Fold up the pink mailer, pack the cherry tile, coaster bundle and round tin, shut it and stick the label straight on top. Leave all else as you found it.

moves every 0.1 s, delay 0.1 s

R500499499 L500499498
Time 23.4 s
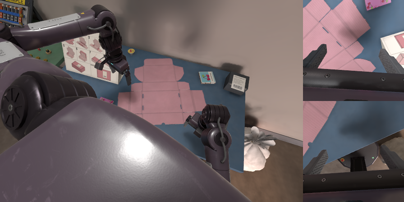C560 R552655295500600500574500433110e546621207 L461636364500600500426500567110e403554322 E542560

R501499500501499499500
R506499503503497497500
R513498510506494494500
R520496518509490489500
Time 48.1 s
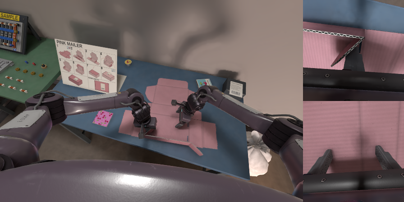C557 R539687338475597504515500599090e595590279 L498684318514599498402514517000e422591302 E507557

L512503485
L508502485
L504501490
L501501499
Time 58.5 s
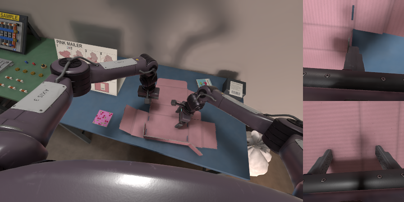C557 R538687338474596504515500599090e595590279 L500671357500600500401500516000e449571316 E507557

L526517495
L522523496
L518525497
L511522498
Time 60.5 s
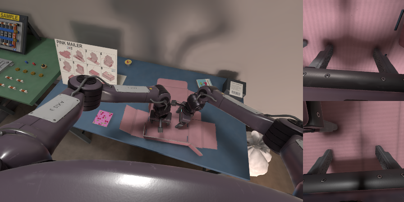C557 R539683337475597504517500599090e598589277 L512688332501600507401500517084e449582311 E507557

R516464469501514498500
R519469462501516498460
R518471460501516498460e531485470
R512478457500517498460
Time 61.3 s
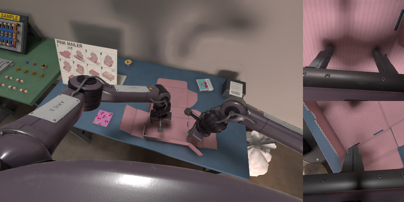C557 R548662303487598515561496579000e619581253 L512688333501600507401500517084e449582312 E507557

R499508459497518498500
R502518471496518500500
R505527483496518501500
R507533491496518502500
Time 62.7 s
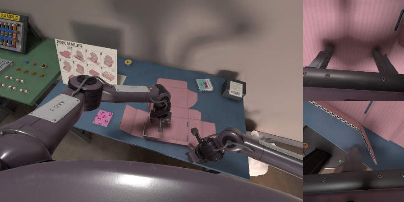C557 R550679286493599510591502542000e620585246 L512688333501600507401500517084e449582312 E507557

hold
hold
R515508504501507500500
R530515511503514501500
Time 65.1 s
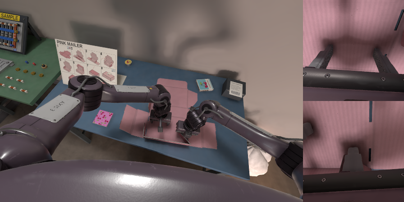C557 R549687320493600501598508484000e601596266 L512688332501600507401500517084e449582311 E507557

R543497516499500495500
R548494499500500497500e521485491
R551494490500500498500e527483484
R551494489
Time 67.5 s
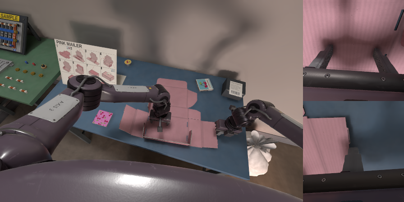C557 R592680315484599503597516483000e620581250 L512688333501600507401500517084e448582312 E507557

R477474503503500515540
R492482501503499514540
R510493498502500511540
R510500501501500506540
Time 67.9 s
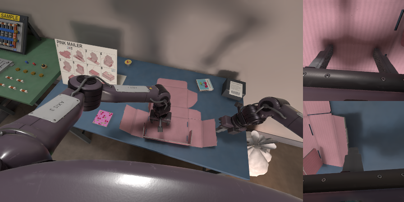C557 R591674315468595506593532484005e624576246 L512688333501600507401500517084e449582312 E507557

R500502505500500502540
R495501505500500501531
R496501503
hold
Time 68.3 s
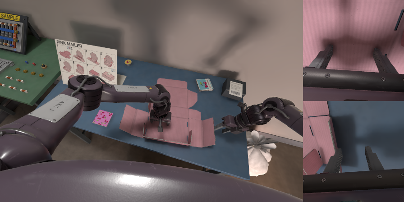C557 R591675317466594506593534484050e623577247 L512688333501600507401500517084e449582312 E507557

hold
R496494500
R495489501
R496491500
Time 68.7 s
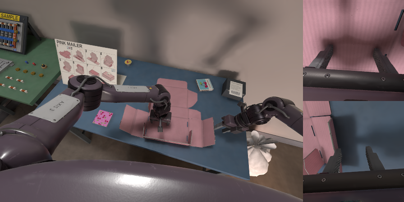C557 R590673317466594506593534484050e623576247 L512688333501600507401500517084e449582312 E507557

hold
hold
hold
R510498498
R519496497
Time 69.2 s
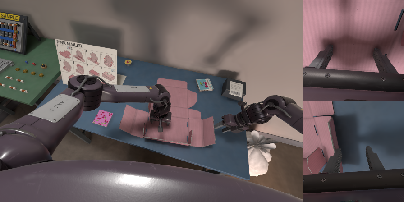C557 R590672317466594506593534484050e624575246 L512688333501600507401500517084e449582312 E507557

R514496499
R504498500
hold
hold
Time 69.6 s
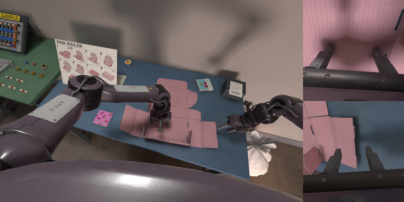C557 R595671316466594506593534484050e624574245 L512688333501600507401500517084e449582312 E507557

R493509501
R487518501
R485522501
R486521503
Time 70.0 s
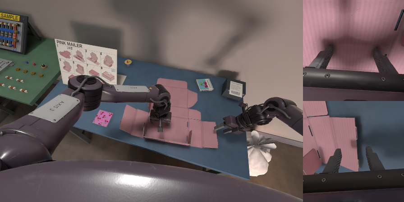C557 R591678317466594506593534484050e622578247 L512688333501600507401500517084e449582312 E507557

R485521502
R485519502
R487512501
R490503502
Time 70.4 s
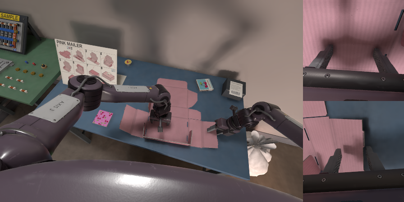C557 R585685318466594506593534484050e619583250 L512688333501600507401500517084e449582312 E507557

R492493501
R493486501500500500474
R492486501
R492487502500500500460
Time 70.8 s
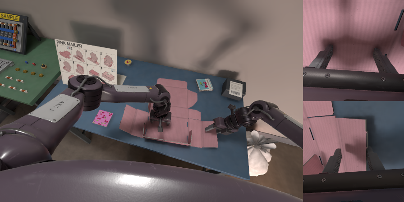C557 R583681318467594506593534484050e620582250 L512688333501600507401500517084e449582312 E507557

R491487502500500501460
R491488502500500501461
R492492501
R493496501
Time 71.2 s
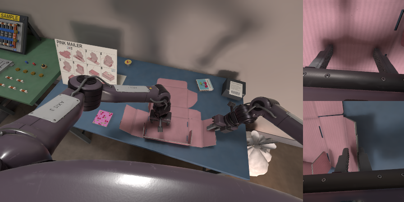C557 R580676319466594506593534484009e620581250 L512688333501600507401500517084e449582312 E507557

hold
hold
R498500500500500500495
R498500500500500500493
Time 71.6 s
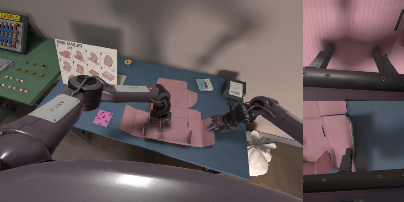C557 R578676319466594506592535484002e620581250 L512688333501600507401500517084e449582312 E507557

hold
hold
R501497500500500498500
R496484500499500493500
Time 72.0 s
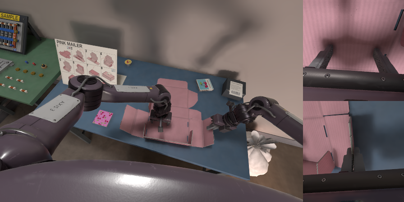C557 R578675319466594506592535484002e620581249 L512688333501600507401500517084e449582312 E507557

R490471501498500487500e500492512
R482467503497500484500e495494523
R477470504497500483518e489494534
R474474505497500483500e483492544
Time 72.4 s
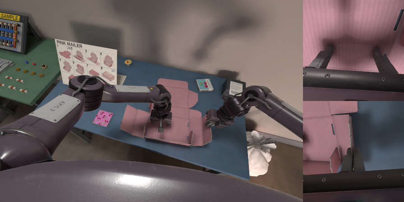C557 R570663320487599502598514483002e618579258 L513688332501600507401500517084e449582312 E507557

R473478505497499484528e479485550
R482484504498499488500e483484539
Re491490519
R498499499
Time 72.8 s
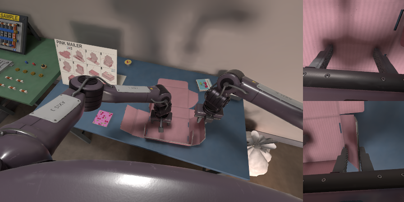C557 R563657321504600500598496483030e612573273 L513688332501600507401500517084e450582311 E507557

R499499499
R510490503500500503500e509488495
R525478509501500507470e521471486
R529484522501500506500e513470496
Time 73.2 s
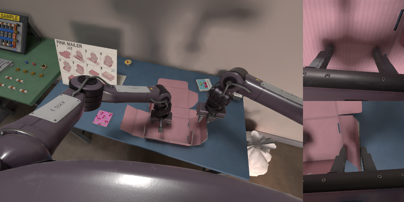C557 R569652323498600500599502483030e617567270 L513688332501600507401500517084e450582311 E507557

R524502536500500501500e494485515
R518516543500500498500e481500526
R516525541500500497500
R512535527500500497500
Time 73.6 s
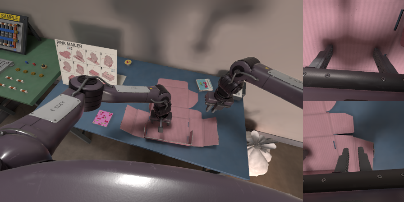C557 R578658340498600500599502483004e611565278 L513688332501600507401500517084e449582311 E507557

R506545510
R502551502
R501552499
R500536498
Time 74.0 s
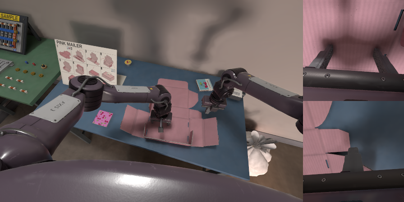C557 R581682343500600499599500483000e603574282 L513688332501600507401500517084e449582311 E507557

R499514498
R498502499
hold
hold
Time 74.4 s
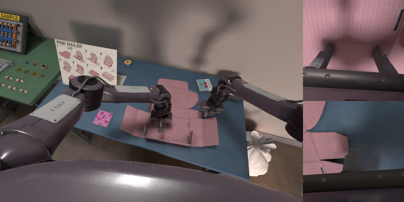C557 R581683343500600500599500483000e602576283 L513688332501600507401500517084e449582311 E507557

hold
R500505499
R501511499
R501513499
R500511499
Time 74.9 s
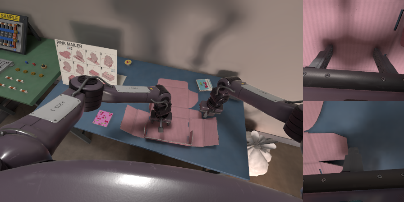C557 R581686343500600500599500483000e600578283 L513688332501600507401500517084e449582311 E507557

R495506500
R492501501
R492496501
R495492500
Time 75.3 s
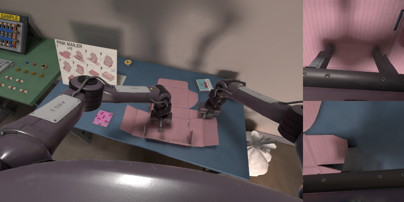C557 R580689343501600500599499483000e599579283 L513688332501600507401500517084e449582311 E507557

R495488500
R494485500
R492482501
R490481501
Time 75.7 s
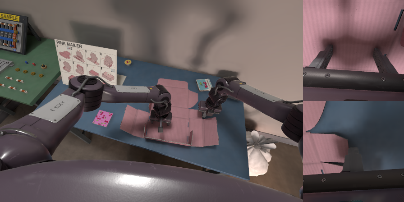C557 R579683343501600500599499483000e601577283 L513688332501600507401500517084e449582311 E507557

R487480502
R483480502
R476480504
R471482505
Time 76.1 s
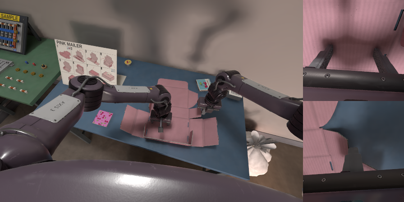C557 R574675344501600500599499483000e601574284 L513688332501600507401500517084e449582311 E507557

R466488505
R466493506e483499514
R467499506500501500500
R469505506
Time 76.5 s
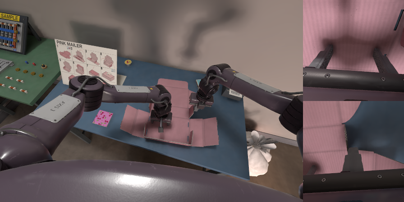C557 R558670347500600500598500482000e595573289 L513688332501600507401500517084e449582311 E507557

R470512505
R473517504
R477522503
R482525502
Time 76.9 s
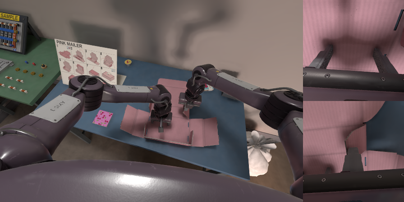C557 R548676348500600500598500482000e584578293 L513688332501600507401500517084e449582311 E507557

R488522501
R493515501500500500534
R494504503
R494495507
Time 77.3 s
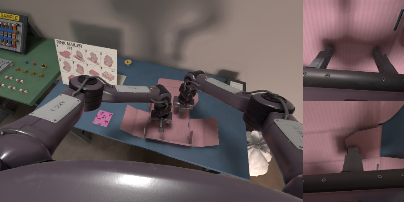C557 R543685349500600500598500482000e578581294 L513688332501600507401500517084e449582311 E507557

R500489521
R509486533
R520484531
R531485521
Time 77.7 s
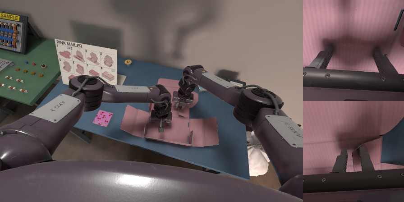C557 R547679361500600500598500482034e568577298 L513688332501600507401500517084e450582311 E507557

R540487507
R541489493500500500492
R527494477
R507498464
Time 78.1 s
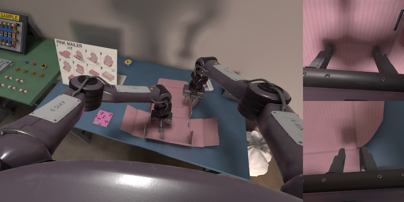C557 R562674361500600500598500482034e582575295 L513688332501600507401500517084e449582311 E507557

R498499471
R497499488
hold
R497500500500500500474
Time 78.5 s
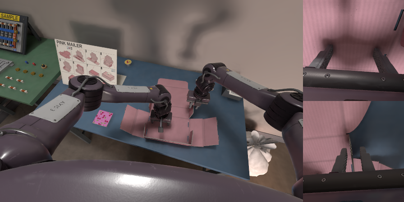C557 R562674352500600500598500482026e591576291 L513688332501600507401500517084e449582311 E507557

hold
hold
R503500499500500499500
hold
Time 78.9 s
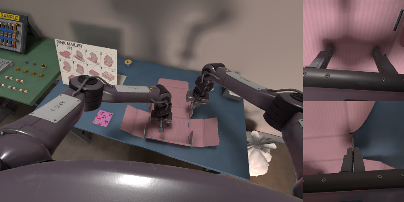C557 R561674352499600500598501483002e591576290 L513688332501600507401500517084e450582311 E507557

hold
R501499499
R499498497500501498508
R497494491501501498500
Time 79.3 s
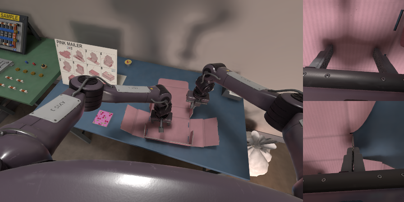C557 R560674352499600501598501482002e592576290 L513688332501600507401500517084e449582311 E507557

R497490483503500498500e517495492
R495487475503499499500
R494489471504500499508
R493494468505499499500
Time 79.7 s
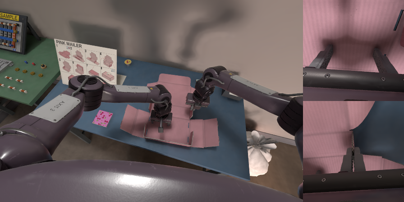C557 R559670345502600508598500481003e602575283 L513688331501600506402500518084e449582311 E507557

R493499467505499499500
R492507466505498499500
R492513467506498498500
R493519469507499498500
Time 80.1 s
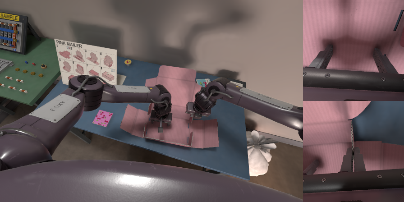C557 R557671331504597522598500481003e610576274 L513688332501600507402500518084e449582312 E507557

R494521474506499499500
R497516483503499499500
hold
R499504497498499500500
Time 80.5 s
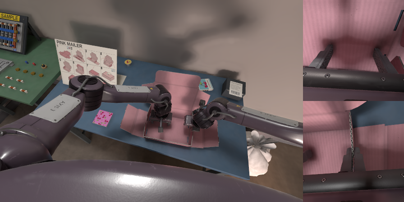C557 R555676325506595530598500481003e612579270 L513688332501600507402500518084e449582312 E507557

hold
R499504498499499500490
R498506498503499499500e500499500
R498508497507500498500
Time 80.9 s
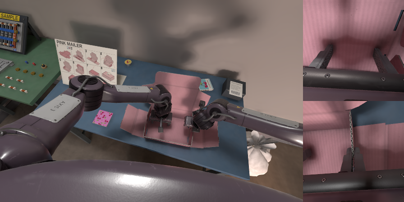C557 R555676325505595530598500482003e612578269 L513688332501600507402500518084e450582312 E507557

R499508496508500498500
R499508496507499498500 L495507499501498500460
R499506497504499499500 L496489495502500500460
L496468489503502500460
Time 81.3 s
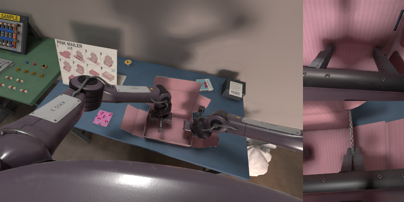C557 R555678323508590543598500482002e614579265 L512686331501600508402499518084e447581312 E507557

L492454485504502499500e476480509
L483456479503501499500e472481507
L474464478502500500460e467484504
L466474480500500500460e465486500
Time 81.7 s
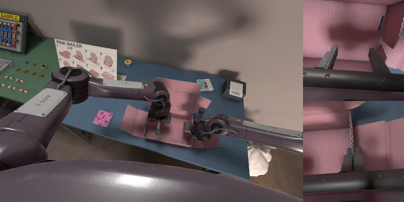C557 R555678323508590543598500482002e615579265 L508669324503599513402500520050e435573314 E507557

L460493486498500500460
L460510492497500501460
L476513500498500501466
L493509507
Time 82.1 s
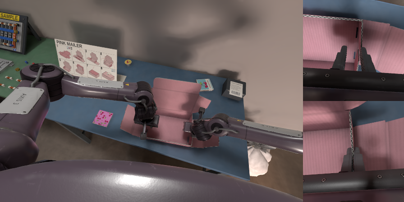C557 R555678323508590543598500482002e615578265 L492668319502599510402500520012e422572312 E507557

L501507511
L502507508
L500498499
L496488493
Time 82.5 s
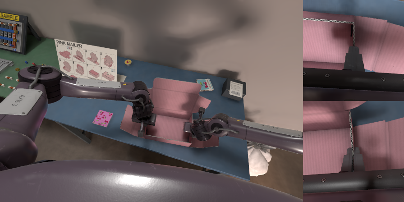C557 R555678322508590543598500482002e615578265 L492670322502599510402500520000e422572312 E507557

L484482505
L472482520
L465485526499500499500e471482493
L463487525498500498500
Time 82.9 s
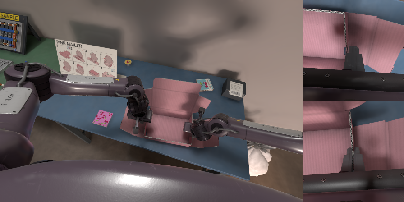C557 R555678323508590543598500482002e615578265 L484663327502599510402500520000e412566310 E507557

L461492521497500497500
L460498517495501495500
L459503516494501493500
L461509513494500493500
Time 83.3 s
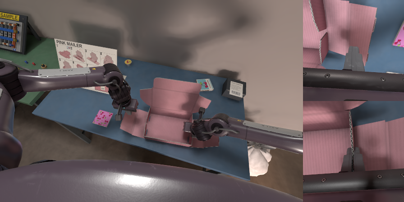C557 R555678323508590543598500482002e615578265 L466661337509600504402508521000e398562302 E507557

L474522508495500493500e492504492
L489535504496500494500e504511500
L502542500498500495500
R500503498 L509541498499500495500
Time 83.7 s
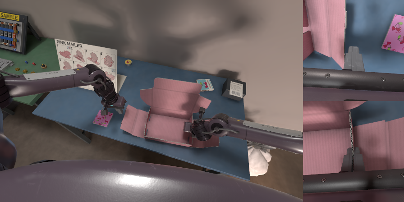C557 R556678323508590543598500482002e615578265 L457673340519598496404519519000e398567300 E507557

L507525497
L502507498
hold
hold
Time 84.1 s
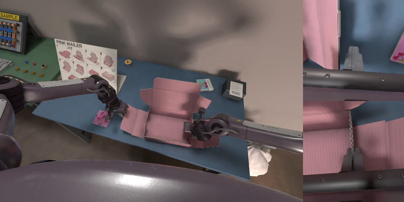C557 R555678323508590543598500482002e615578265 L459682340522597496404522519000e400571300 E507557

L507496497500499500500
L515491494500498500500
L523482493
L529474494
